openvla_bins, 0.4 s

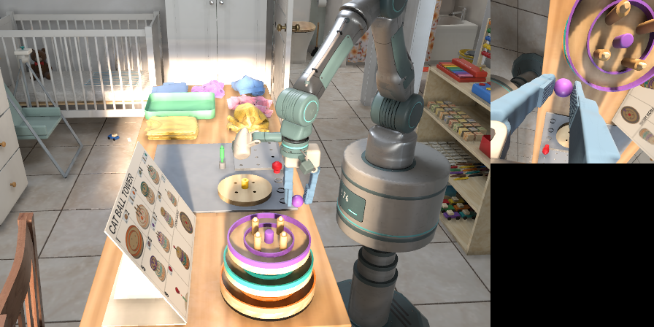R 116 90 1171, -1 88 48, -100 0 -2, 30. Base. Camera 823, 1 -88 -47

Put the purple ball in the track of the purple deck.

130 149 62 128 146 138 77 128 128 128
